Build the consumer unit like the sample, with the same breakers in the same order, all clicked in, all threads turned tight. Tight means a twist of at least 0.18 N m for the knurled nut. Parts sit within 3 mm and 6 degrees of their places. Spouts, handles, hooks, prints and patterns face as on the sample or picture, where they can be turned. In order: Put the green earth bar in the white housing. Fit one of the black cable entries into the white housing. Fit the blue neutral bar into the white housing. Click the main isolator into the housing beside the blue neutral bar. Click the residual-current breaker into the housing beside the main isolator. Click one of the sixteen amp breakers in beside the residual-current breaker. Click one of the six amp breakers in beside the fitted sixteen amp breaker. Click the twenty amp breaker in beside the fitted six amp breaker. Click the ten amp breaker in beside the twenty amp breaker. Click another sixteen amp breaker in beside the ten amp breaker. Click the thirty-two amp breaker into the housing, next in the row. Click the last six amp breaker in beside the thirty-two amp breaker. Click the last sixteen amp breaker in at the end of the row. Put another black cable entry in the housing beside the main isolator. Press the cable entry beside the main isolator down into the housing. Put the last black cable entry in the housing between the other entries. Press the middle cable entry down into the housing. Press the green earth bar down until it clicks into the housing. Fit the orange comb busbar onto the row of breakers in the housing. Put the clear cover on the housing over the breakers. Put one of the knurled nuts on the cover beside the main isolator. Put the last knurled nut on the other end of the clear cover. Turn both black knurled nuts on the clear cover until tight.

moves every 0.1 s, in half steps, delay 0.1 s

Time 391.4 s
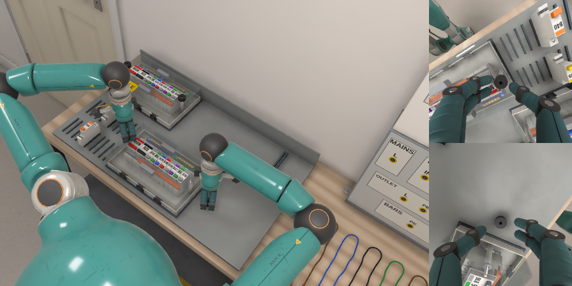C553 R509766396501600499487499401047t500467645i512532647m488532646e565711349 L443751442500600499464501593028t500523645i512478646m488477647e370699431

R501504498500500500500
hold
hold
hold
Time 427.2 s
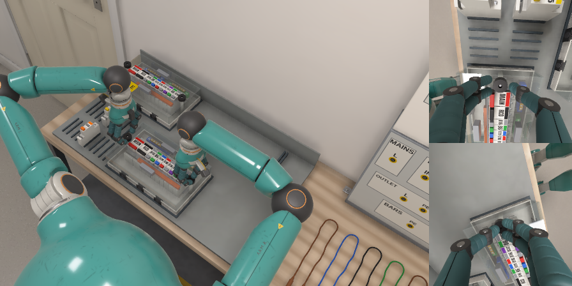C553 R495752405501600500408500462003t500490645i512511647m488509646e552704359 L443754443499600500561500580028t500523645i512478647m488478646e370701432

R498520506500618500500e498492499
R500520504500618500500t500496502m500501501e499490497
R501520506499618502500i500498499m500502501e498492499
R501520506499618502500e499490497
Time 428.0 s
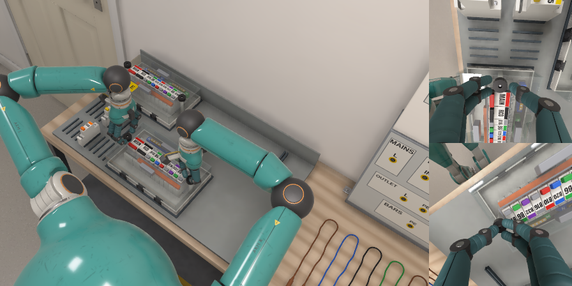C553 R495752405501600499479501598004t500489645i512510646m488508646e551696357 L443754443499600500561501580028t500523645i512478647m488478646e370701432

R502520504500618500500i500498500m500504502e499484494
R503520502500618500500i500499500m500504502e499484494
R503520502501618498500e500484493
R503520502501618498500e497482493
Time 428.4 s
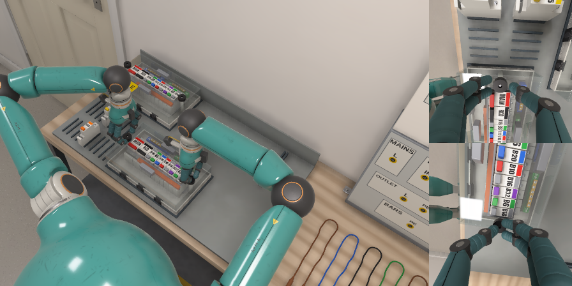C553 R495752405500600498561501579004t500488645i512510647m488509646e550691356 L443754443499600500561500580028t500523645i512478647m488478646e370701432

R503520502501618498500m500505502e494480494
R503520502501618498500t500498503e493482496
R502520504500612500500e492484497
R505520503498594499500e493484496
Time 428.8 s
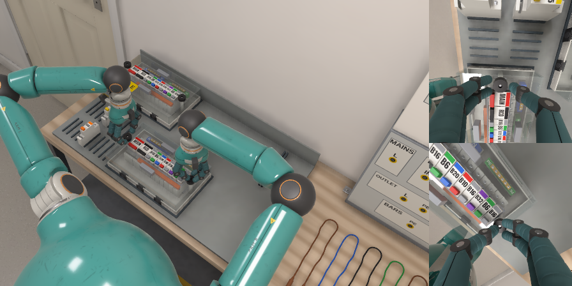C553 R495752405499600499600501505004t500490646i512511647m488510647e549686354 L443754443499600500561501580028t500523645i512478647m488478646e370701432

R505522503499570497500t500496502i500497499
R505522503499538497500
R505522503499514497500t500495502
hold
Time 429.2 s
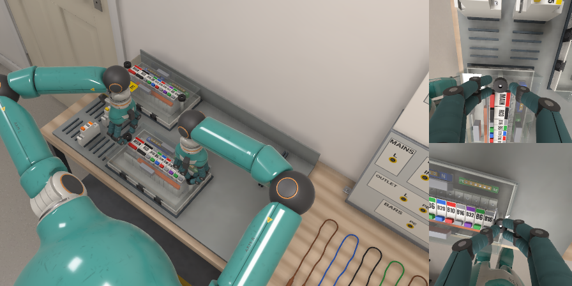C553 R495752405499600500594501465004t500490646i512511647m488511647e547683353 L443754443499600500561500580028t500523645i512478647m488478646e370701432

Rt500495502i500496499
R505522503498502499500
Rt500494502m500503501
L502502504
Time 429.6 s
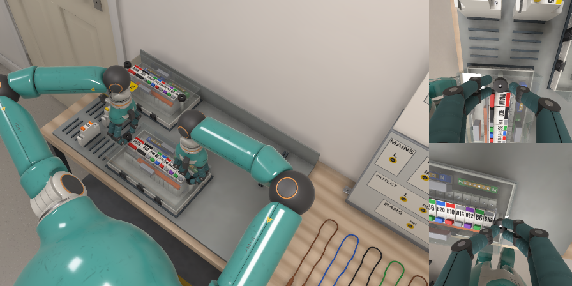C553 R495752405499600499593500464004t500490645i512511647m488510647e547683353 L443754443499600500561501580028t500523645i512478647m488478646e370701432

R505520503i500496498 L501502506
L501502506
hold
Rt500494502
Ri500496498 Lt500498500i500502500m500501500
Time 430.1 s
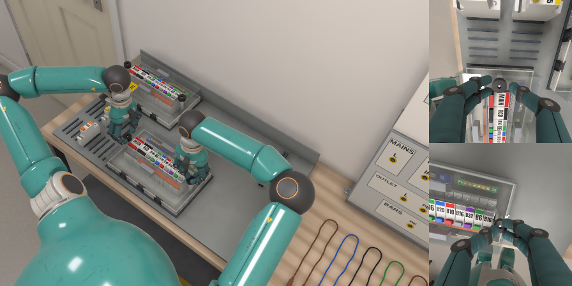C553 R495752405499600499593501464004t500489645i512510647m488510646e548683353 L443754443499600500561501580028t500523645i512478647m488478646e371702432

R505514503 L501504503t500490500i500505500m500505500
R505504503t500494503i500496498 L502508504t500495500i500505500
R502500504501482498500i500496499 L502510504t500495500i500505500m500505500
R502500504500452500500i500500501m500502501 Lt500501500i500505500m500499500
R499498502500424500500t500501500i500502502m500498500 Lt500497499i500502499m500503499
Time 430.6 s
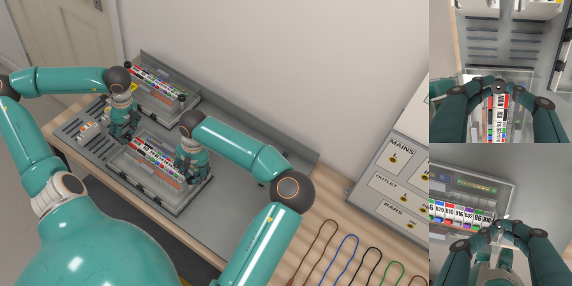C553 R496752405500600499597500475008t500485647i512507645m488513648e548685354 L444756443499600500561501580018t500517646i512483647m488480647e371702433

R499500502500402500500t500504498i500503501m500497499e506518506 Lt500481491i500515494m500517494
R499500502500390500500 Lt500467480i500526487m500529487
R499500502500388500500t500503498 L499502502t500462473i500533482m500535482
R499502502500388500500 Lt500463474
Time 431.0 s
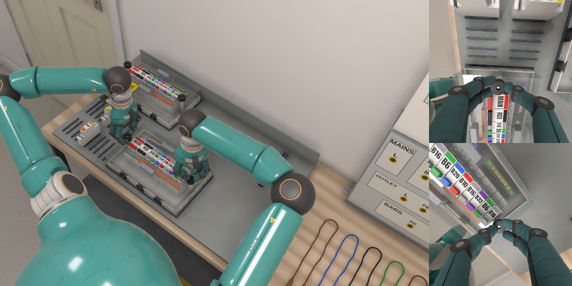C553 R496752406500600499588500547005t500487646i512510647m488510647e550690355 L444756444499600500560501580013t500514644i512485646m488481646e371702433

R499502502500386500500t500501500e506522506 Li500531483
R498500499499386502500 L499500502500524500500
R498500499499386502500 L502500501500556500500t500464475
R499502502500388500500e503522507 L502500501503574499500
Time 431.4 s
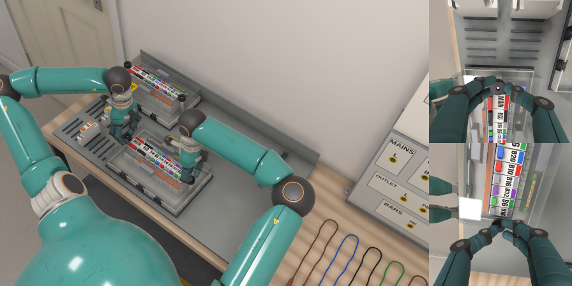C553 R495752406500600499521501598004t500489646i512510647m488510647e551696357 L444756444499600499570501571013t500513644i512485646m488481646e371703433

R499500502500388500500 L502500501503578499500
R498500499500386500500e502516504 L500500500501556498500
R499500497500386500500 L501500498498524499500i500523487m500535481
R499500497500388500500 L499498497500506500500i500521489
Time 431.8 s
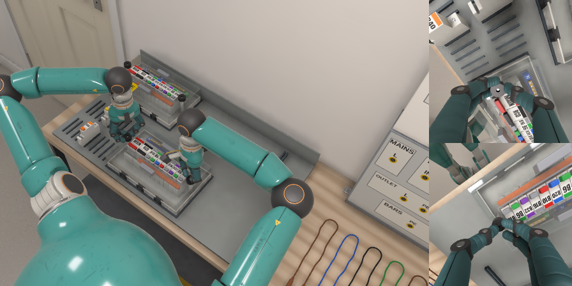C553 R495752406500600499448501586004t500489646i512510647m488510647e551698358 L444756444499600500594501535009t500513644i512491644m488481646e371703433

R498500499500388500500e502518504
R499500497499386502500
R501500498500386500500e501510503
R501502498500388500500
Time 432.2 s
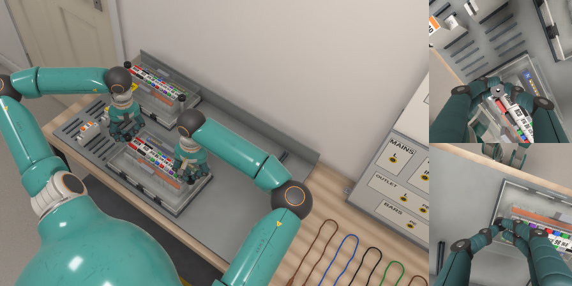C553 R495752405500600499400500506004t500489646i512510647m488510647e552703359 L444756444499600500594501533009t500513644i512492644m488481646e371703433

R499500497500388500500
R501500498500386500500
R500500500500386500500e502510501
R500500500500388500500
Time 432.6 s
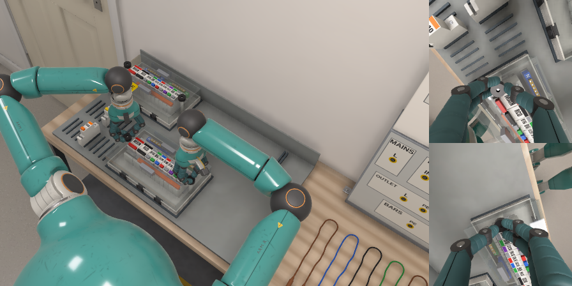C553 R496752405501600499430500428004t500489646i512510647m488510647e552706360 L444756444499600500594501533009t500513644i512492644m488481646e371703433

R500498500500386500500
R500500500499386502500
R503502499500388500500e502512501 Li500520490m500536480
R503500499502402501500
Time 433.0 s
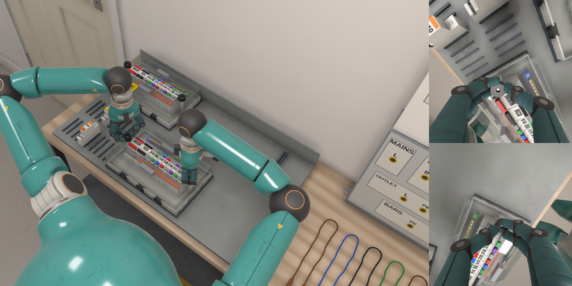C553 R496752405500600499509499400004t500489646i512510647m488510647e552710360 L444756444499600500594501533009t500513644i512492644m488481646e371703433

R500498500500420500500
R500508500500450500500 L501500498
R500518500
R500518500500516500500
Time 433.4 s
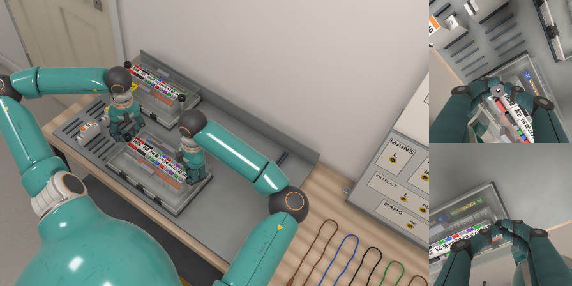C553 R496753405500600499556499417004t500489646i512510647m488509646e552711360 L444756444499600501594501533009t500513644i512492644m488481646e371703433

R500516500500548500500e500500500
R500516500500580500500e501494498
R498516499500604500500m500501502e501494498
R497516501500614500500e500498500
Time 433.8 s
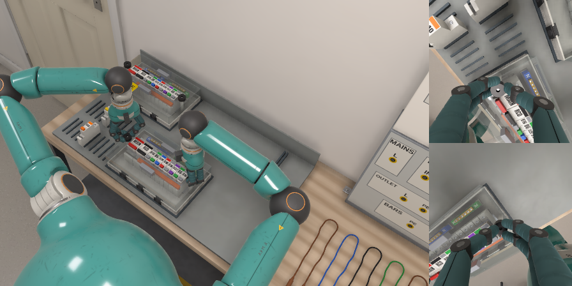C553 R496753405500600500516500401004t500489645i512510647m488510645e553709360 L444756444499600501594501533009t500513644i512492644m488481646e371703433

R496516502498618499500e501496498
R496516502498618499500m500501503e496496502
R496516502500618500500e497492501 Li500519490m500537479
R497516505501618498500
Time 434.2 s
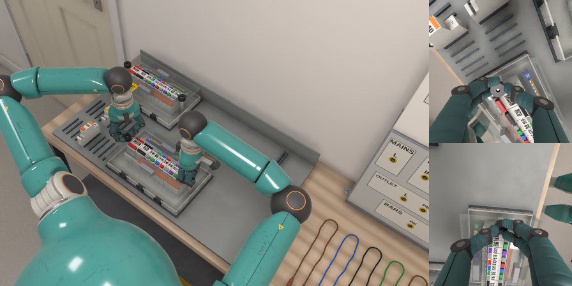C553 R496753405500600499435499424004t500489645i512510647m488509645e553707359 L444756444499600501594501533009t500513644i512492644m488481646e371703433

R498516506498616499500
R500516504498618499500m500503503
R501516506500618500500t500501500m500504504e498488499
R501516506501618498500m500505504
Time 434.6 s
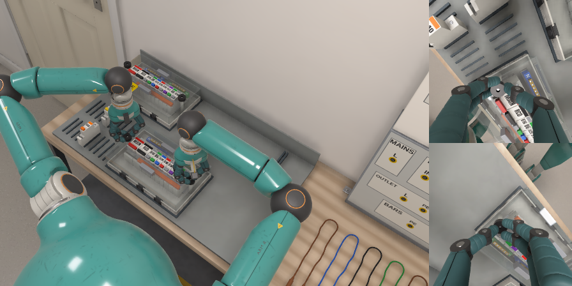C553 R495753405500600499400500501004t500488646i512510647m488507645e552704359 L444756444499600501594501533009t500513644i512492644m488481646e371703433

R501518506498618499500m500506504 Li500518491
R504518505498618499500t500502499m500507504
R504518505498618499500t500503499m500509504e500488496
R505518503498618499500t500504499e502484494
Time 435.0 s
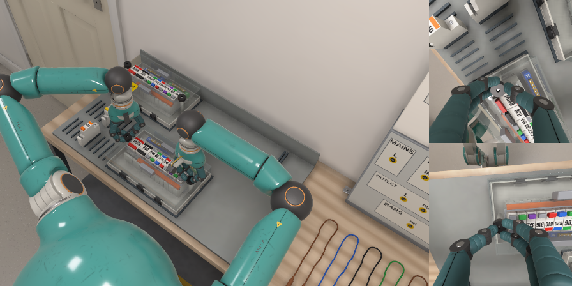C553 R495753405500600499436501577004t500487646i512510647m488506646e552701358 L444756444499600501594501533009t500513644i512492644m488481646e371703433

R505518503500618500500m500510504e500488496
R505518503500618500500m500511504e499490497 L501500498
R503518502500618500500t500505498m500512504e499492497
R503518502500618500500m500513504e498486496
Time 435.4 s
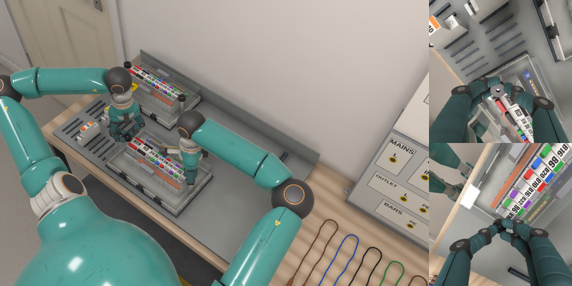C553 R495753405500600499518501598004t500487646i512510647m488506646e551696357 L444756444499600501594501533009t500513644i512492644m488481646e371703433

R505518503500618500500t500505498m500513505e498486496
R505518503500618500500m500513505e498486496
R505516503500618500500t500505499e498486496
R505516503500618500500m500514506e496482495 Li500517492m500537478
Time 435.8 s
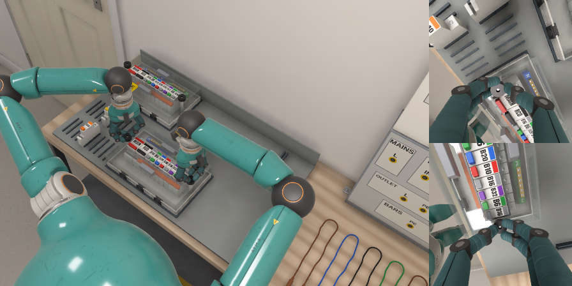C553 R495753405500600499587500549004t500488646i512510647m488507645e550692356 L444756444499600501594501533009t500513644i512492644m488481646e371703433

R505518503500618500500m500514506e497482493
R505518503501606498500m500515506e496484495
R505518503501584498500t500505498e494488498
R504518500500554500500
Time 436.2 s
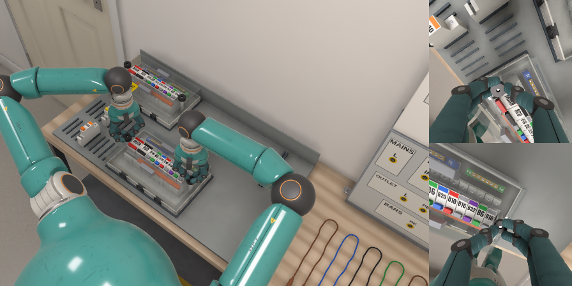C553 R495753405500600499596500472004t500489646i512510647m488509646e549687355 L444756444499600501594501533009t500513644i512492644m488481646e371703433

hold
Rt500503498m500514505
Rm500514506
Lt500467478i500515493m500535481
R504512500t500503499 L501500498500498500500t500484492i500507497m500517493
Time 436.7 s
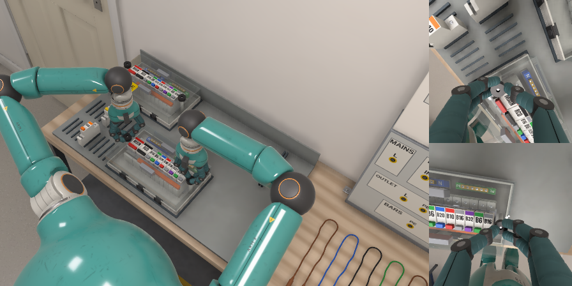C553 R495753406500600499591500458003t500490645i512510647m488510646e549686354 L444756444499600501594501533010t500513644i512491644m488481646e371703433

R504502500 L501500498500490500500t500501500i500499500m500500501
R504500500500482500500t500500501 L501500498500488500500t500502500i500498500m500499500
R503502499500454500500t500497501 L501500498500488500500t500502500i500498500m500498500
R501500498500426500500m500498499 L501500498500478500500t500503500i500496500m500497499
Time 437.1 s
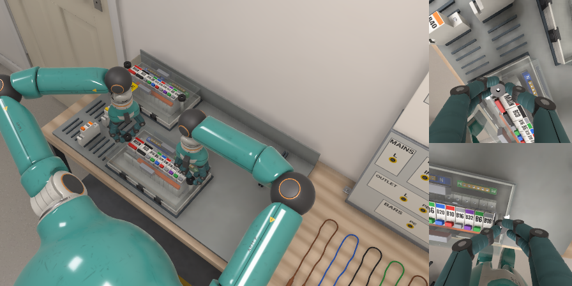C553 R496753406500600499596500473008t500491645i512510647m488522652e549688355 L444756444499600501591501541015t500516644i512490644m488478647e371703433

R500498500500404500500m500490496e506520506 L501500498500460500500t500507500i500489501m500495499
R499500502500392500500m500489495 L499500497498442499500t500507501i500485502m500494500
R499500502502390501500m500493497e507520504 L499500497498430499500t500506501i500484502m500496500
R498500499501390503500 L498500499500446500500i500489502m500500501
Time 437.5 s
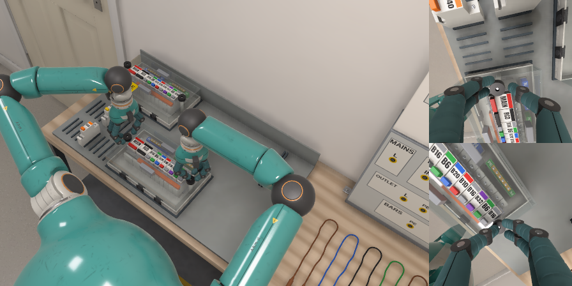C553 R496752406500600499588500548005t500489645i512510647m488512647e550692356 L444756444499600500568501573031t500523645i512477646m488473646e371702433

R498500499500390500500 Li500498501m500503500
R499502502500390500500e500518507 L500502500500496500500i500502500
R499500502500390500500
R498500499500402500500m500499500 Li500502500
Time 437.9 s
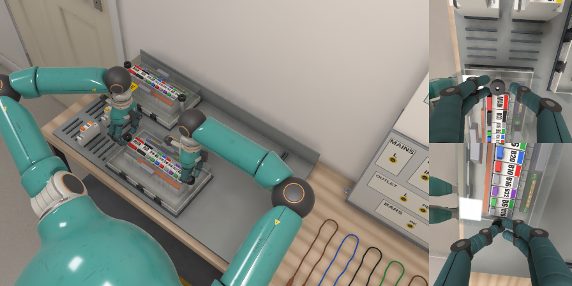C553 R495752406500600499523501597004t500489645i512510647m488511647e551697357 L443756444499600500560500580032t500524645i512475646m488475646e371702433

R498500499500422500500 Lm500501500
R500508500500452500500
R500518500500480500500
R500518500500512500500
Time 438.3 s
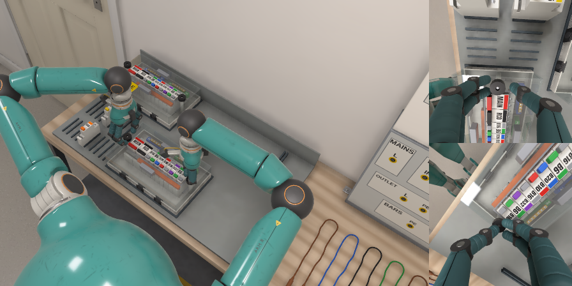C553 R495753406500600499483501599003t500490644i512510647m488510647e552700358 L443756444499600500561500580031t500524645i512476647m488476646e371702433

R502518501500540500500e500500500
R501516503500564500500t500498502e499490497
R501516503500580500500e499490497
R501516503500578500500t500497503e498494499
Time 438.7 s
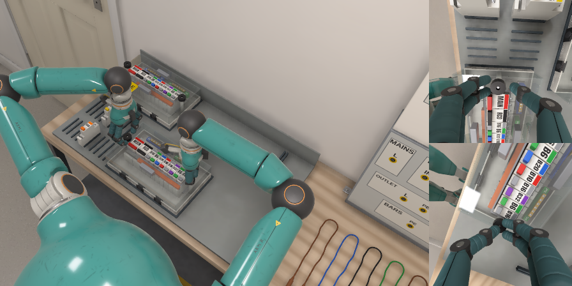C553 R496753405500600499525501597003t500490644i512511647m488510647e551697357 L444756443499600500561500580031t500524645i512476647m488476646e371702433

R501518503500566500500e498494499
R500518504500544500500t500496503
R500518504
Rt500495503
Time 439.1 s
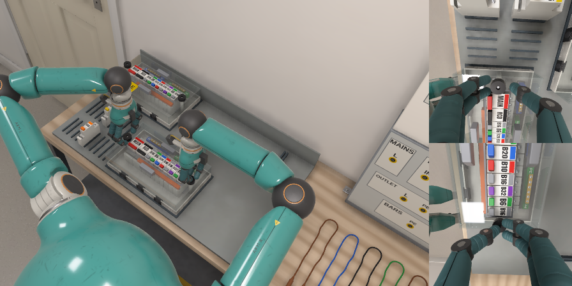C553 R496753405500600499554501584002t500491644i512510647m488510647e551695357 L444756443499600500561500580031t500524645i512476647m488476646e371702433

hold
Rt500492503i500501500m500502500 Lt500499500i500502500m500501500
R500510504t500482503i500510500m500510500 Lt500491500i500510500m500510500
R498500503t500478503i500512500m500512500 Lt500489500i500512500m500512500
R497496501500504500500t500477502 L501500503500522500500t500494499i500505499m500505499
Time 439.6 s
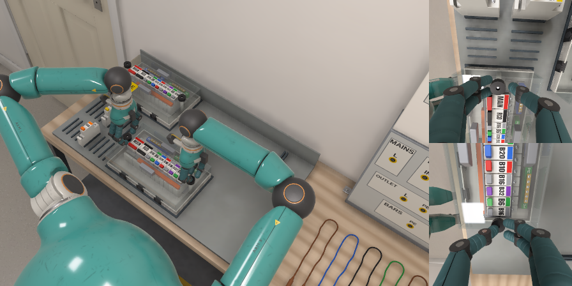C553 R496753406500600498554501584020t500480646i512517647m488517647e551695357 L443756444499600500561501580019t500518645i512482647m488481647e370702433

Rt500490500 L502498501500556500500t500484492i500513494m500514494
R502496501t500503499 L502500501500574500500t500471482i500523488m500526487
Rt500508499 L501500503501576498500t500466476i500529484m500530483
R500500500500502500500 L501498503503556499500t500468478i500528485m500529485
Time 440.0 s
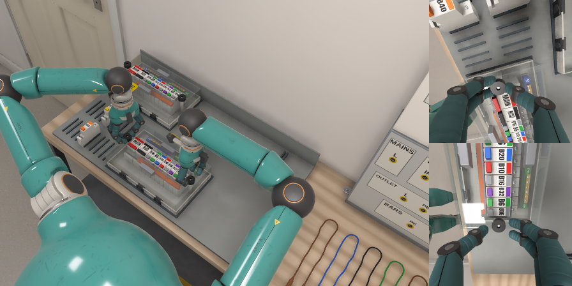C553 R496752406500600499556501583032t500473646i512522647m488522647e551695357 L444756443499600500590501543013t500514643i512485645m488483646e371703433

L500498504502526501500
R498506499
R498512496
R499512494
